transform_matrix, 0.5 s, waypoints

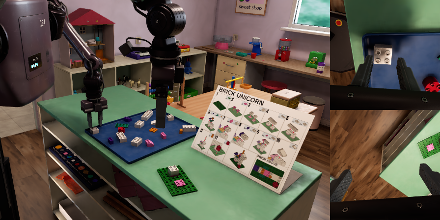R 488 -153 378, 0 0 -100, 0 100 0, 110. L 159 431 50, 0 0 -100, 78 63 0, 38. Base. Camera 509 -782 644, -2 92 -38, 100 4 5
right matrix: -1.000 0.000 -0.003 0.488 0.000 1.000 -0.002 -0.153 0.003 -0.002 -1.000 0.378; gripper: 0.110
left matrix: -0.630 0.777 0.003 0.159 0.777 0.630 0.000 0.431 -0.002 0.002 -1.000 0.050; gripper: 0.038
base: 0.000 0.000 0.000

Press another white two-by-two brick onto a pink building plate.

right matrix: -1.000 0.000 -0.002 0.488 0.000 1.000 -0.001 -0.153 0.002 -0.001 -1.000 0.377
left matrix: -0.648 0.761 0.000 0.153 0.761 0.648 -0.001 0.430 -0.001 -0.001 -1.000 0.036
